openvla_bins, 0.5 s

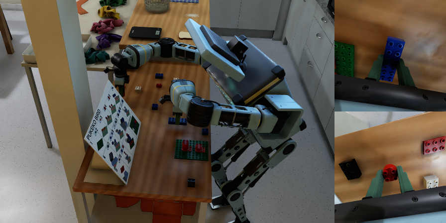R -257 -107 1916, -2 77 64, 9 -63 77, 30. L 55 44 1731, -1 79 62, 9 -62 78, 30. Base. Camera 1164, 1 -78 -62

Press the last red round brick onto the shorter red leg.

195 156 65 128 128 128 1 152 148 64 128 128 128 0 128 128 128
